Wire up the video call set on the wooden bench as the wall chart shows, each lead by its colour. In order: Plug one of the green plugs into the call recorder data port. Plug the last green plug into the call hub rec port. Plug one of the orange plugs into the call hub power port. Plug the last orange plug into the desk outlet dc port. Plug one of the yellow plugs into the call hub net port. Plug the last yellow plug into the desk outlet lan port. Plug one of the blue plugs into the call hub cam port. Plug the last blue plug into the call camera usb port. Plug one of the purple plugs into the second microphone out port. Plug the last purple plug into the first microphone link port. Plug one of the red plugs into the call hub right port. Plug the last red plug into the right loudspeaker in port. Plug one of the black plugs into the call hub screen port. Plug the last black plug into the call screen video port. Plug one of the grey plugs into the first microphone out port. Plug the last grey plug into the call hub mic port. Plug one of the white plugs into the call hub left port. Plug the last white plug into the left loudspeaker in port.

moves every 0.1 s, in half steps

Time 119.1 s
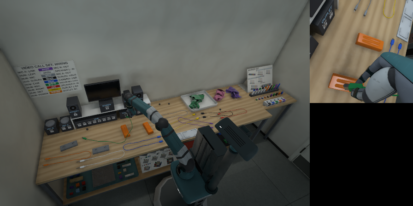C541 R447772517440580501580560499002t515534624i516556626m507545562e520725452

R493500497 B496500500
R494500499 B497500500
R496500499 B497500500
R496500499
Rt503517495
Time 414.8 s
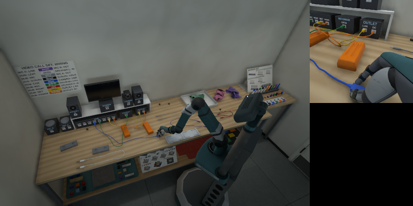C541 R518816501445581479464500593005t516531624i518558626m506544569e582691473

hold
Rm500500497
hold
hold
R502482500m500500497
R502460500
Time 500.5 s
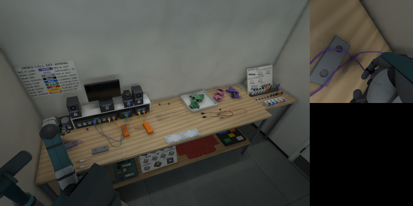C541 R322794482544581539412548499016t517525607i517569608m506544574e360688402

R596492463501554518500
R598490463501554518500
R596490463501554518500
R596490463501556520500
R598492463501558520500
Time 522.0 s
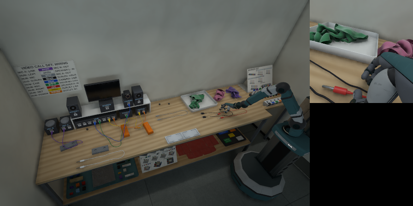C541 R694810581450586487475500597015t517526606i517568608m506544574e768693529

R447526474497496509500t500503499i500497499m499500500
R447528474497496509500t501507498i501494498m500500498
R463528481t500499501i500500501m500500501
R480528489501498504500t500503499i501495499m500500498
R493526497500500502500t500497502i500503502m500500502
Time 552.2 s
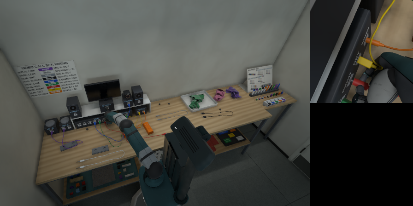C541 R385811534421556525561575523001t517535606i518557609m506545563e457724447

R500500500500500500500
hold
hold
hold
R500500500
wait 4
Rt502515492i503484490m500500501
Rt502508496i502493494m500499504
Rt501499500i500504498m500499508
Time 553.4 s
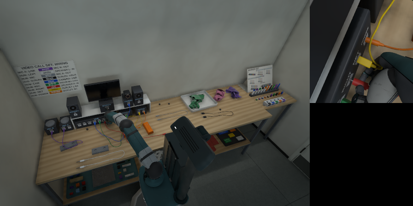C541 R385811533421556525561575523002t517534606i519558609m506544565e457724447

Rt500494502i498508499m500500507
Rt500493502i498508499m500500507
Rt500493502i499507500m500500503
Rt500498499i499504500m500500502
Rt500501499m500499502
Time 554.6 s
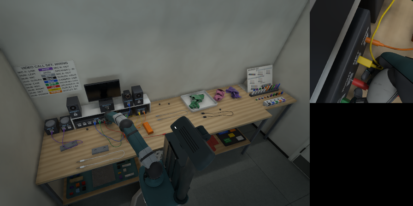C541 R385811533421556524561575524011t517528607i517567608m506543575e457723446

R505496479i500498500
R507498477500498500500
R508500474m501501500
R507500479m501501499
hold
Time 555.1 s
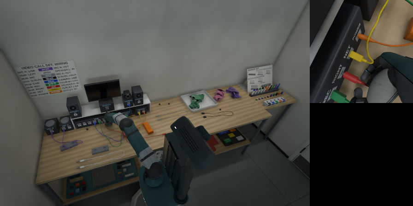C541 R386810527420556523561575526011t517529607i517565608m506544575e458717444

hold
hold
hold
Rt500504500i500495500
Rt500505500
Ri500495500
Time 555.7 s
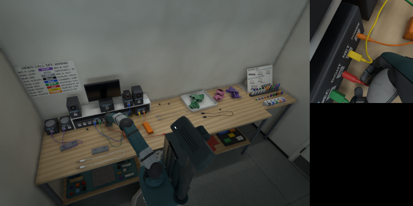C541 R386810527421556523561575526006t517531607i518561608m507544574e458717444

Ri501495500
Rt500502500i501495500
Ri500497500
Rt500503500i500501500
hold
Rt500503499
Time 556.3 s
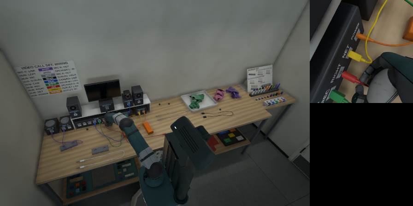C541 R386810527421556523561575526000t517536607i518558608m507544574e458717444

Rt500503499
Rt500503500
Rt500502500
Rt500503500
Rt500503500
Rt500503500
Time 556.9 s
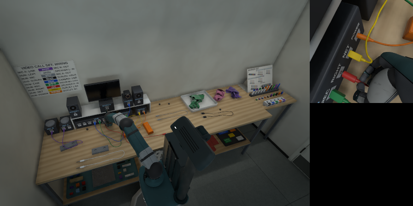C541 R386810527421556523561575526000t517541607i519559608m507544574e458717444

Rt500504500
hold
Rt500501500
Rt500501498i500496498
Rt501502498i501495498m500500497
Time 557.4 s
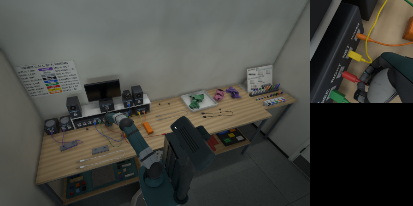C541 R386810527421556523561575526000t517542606i518559608m507544574e458717444

hold
Rm500500497
Rm500500497
Ri500496498m500500497
Rt500503498m500500497
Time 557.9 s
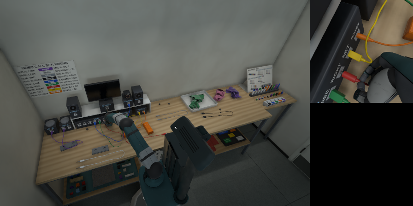C541 R386810527421556523561575526000t518542606i519558608m507544569e458717444

Rm500500497
R502502500m500500497
R504506499t501504498i501496498m500500497
R503504504m500500497
R499502508498502500500m500501498
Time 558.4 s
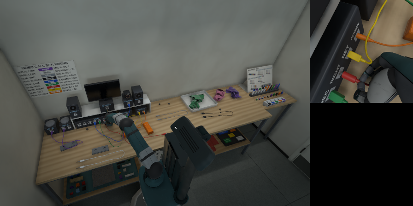C541 R386811527421556523561575526000t517542606i519557608m507544564e458717444

R498502510i501495498
R496500515t501506497i501495497
R494500517500500500500i501494497m500500499
R495500519t503507497
R494500517
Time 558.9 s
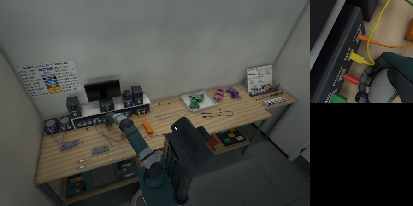C541 R386811529421557523561575525000t514541606i519557607m507545563e458719445

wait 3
R492500511
hold
R490500512
hold
R489500510
hold
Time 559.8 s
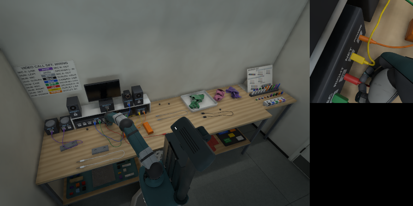C541 R386811529421557523561575524000t514541605i518557608m507545562e458720445

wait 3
R493498509
R493496509
hold
R495500509
R495502507
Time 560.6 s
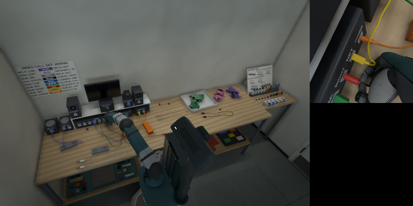C541 R386810530421557523561575524000t514542606i518557608m507545562e458720445

R495504507
R493506507
hold
R491504505
R489502506
R489500506
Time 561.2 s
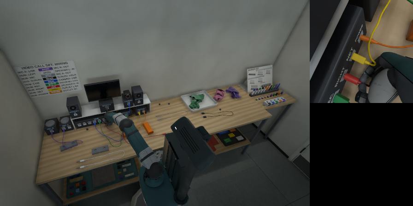C541 R386811530421557523561575525000t514541605i519557607m507545562e458720445

R491500507
R493500507
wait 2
R493500509
R492500511
R492500511
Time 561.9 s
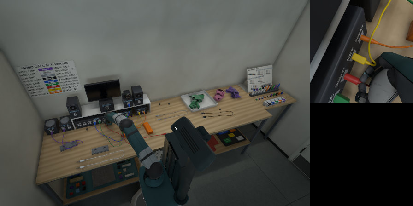C541 R386811530421557523561575524000t514542605i519557607m507545562e458721445

R492502511
R492502511
hold
R492502511
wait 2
R496500503t504506497i501495497m500500501
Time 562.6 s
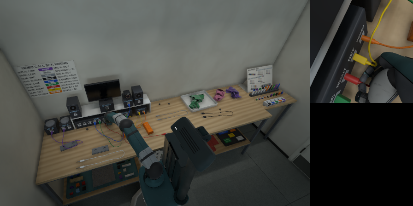C541 R385811530421557523561575524000t514541605i519557607m507545562e457721446

R499500496t503498500i500500499m500499505
R499500494t503490501i499506500m500498508
Rt502488501i499508501m500500506
Rt501489501i499508501m500500504
R502498498t500495500i499506500m499500505
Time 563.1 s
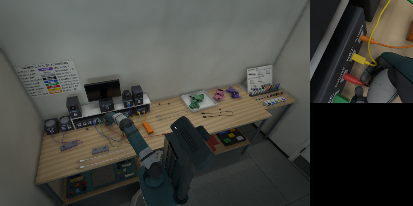C541 R386811530421557523561575525009t517530606i518564608m507544570e458720445

R506496485500498500500i499503500
R510492470i500499500
R512484462500498500500i500498500
R514474457500498500500
R515460453500496498500
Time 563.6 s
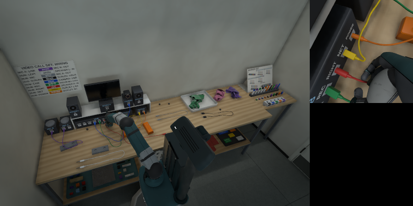C541 R388807522420556522561575526011t517528606i517566608m506543574e460711441

R517448449
R515450453500498500500
R513462464500498500500
R505482481
R501494494
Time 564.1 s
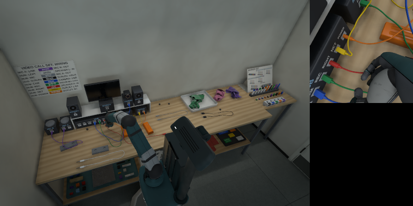C541 R392797512420556520560575527011t517528606i517566608m506543574e464699433

hold
hold
R507486491505484495500t500497500i500503500
R515470481515466490500
R524454474522452485500
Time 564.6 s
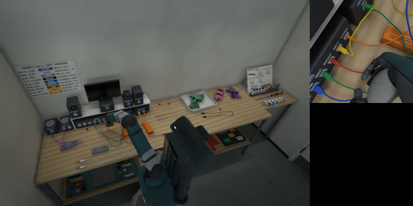C541 R393795511420558516560573534013t517527606i517567608m506543574e466696431

R530450469524444482500
R537454462527440480500
R543464453527440478500
R553476439527442478500
R560490428527444478500
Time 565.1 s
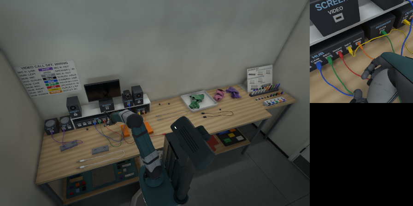C541 R405784498432572490538547579015t517526606i517569608m506543574e477684421

R565504421525448478500
R567512421523452478500
R567518421523456480500
R567520421521458481500
R558518430518464483500
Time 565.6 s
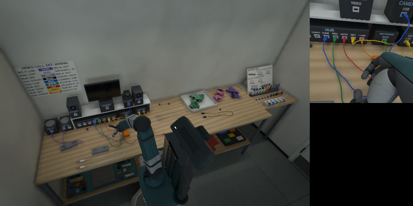C541 R422787479451585483509524597015t517526606i517569608m506543574e488675407

R544514447514472486500
R524508470509482491500
R506502489
hold
hold
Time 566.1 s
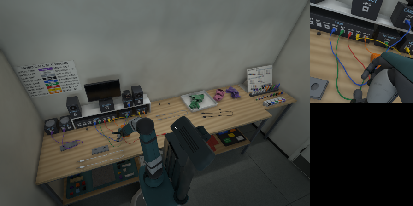C541 R430790469462591483493515599015t517526606i517569608m506543574e492673403

hold
hold
hold
R498502500
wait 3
B500500499
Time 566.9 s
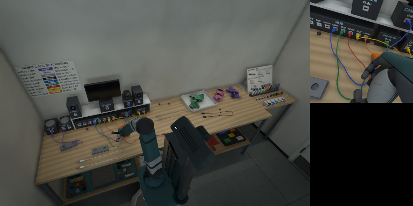C541 R430790469461591483493515599015t517526606i517569608m506543574e491673403

B500500493
B500500481
B500500467
R502500502 B500500454
B500500443
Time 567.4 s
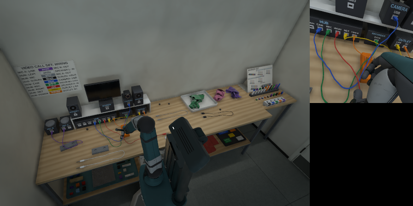C541 R440790479460591488504515599015t517526606i517569608m506543574e493673406

B500500435
B500500429
B500500425
B500500423
B500500424
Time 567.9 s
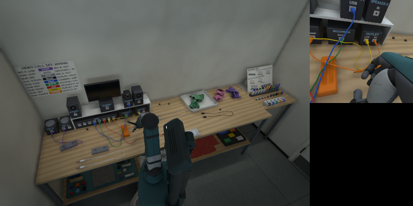C541 R467790497458591499530515594015t517526606i517569608m506543574e498673412

B500500428
B500500435
B500500443
B500500454
B500500466
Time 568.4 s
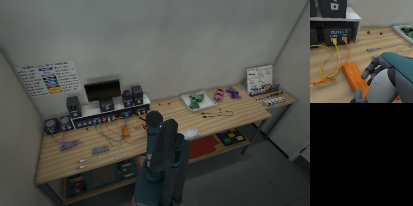C541 R491790506459591508549515586015t517526606i517569608m506543574e504673417

R500498500 B500500480
hold
R498500500
hold
R500500500
hold
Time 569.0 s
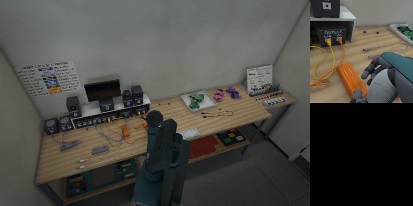C541 R493790507459591508551515584015t517526606i517569608m506543574e505673417

hold
R516504500502488488500
R532508499506474475500
R546510497507464465500
R554512496508458458500
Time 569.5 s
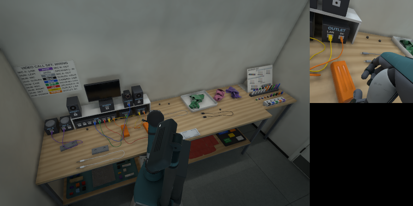C541 R501792506475597505535503594015t517526606i517569608m506543574e506674418

R556514498508456456500
R556514498507456454500
R556514498505456453500
R556514496503456453500
R558516495503458453500
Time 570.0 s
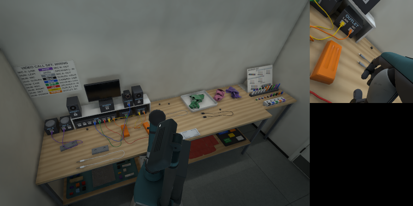C541 R517796506515599509493492599015t517526606i517569608m506543574e508674420

R556518496503458451500
R556520496503460451500
R552526496501464453500
R536532499499476468500
R518536497500488484500
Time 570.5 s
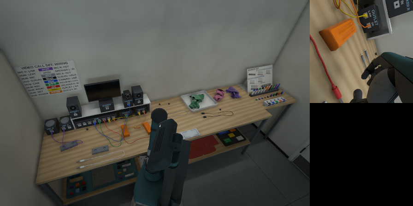C541 R529801505544588518463499593015t517526606i517569608m506543574e512677427

R508524499501496494500
R504510499
R502502500500500500500
hold
R500502500
R506518501495506505500
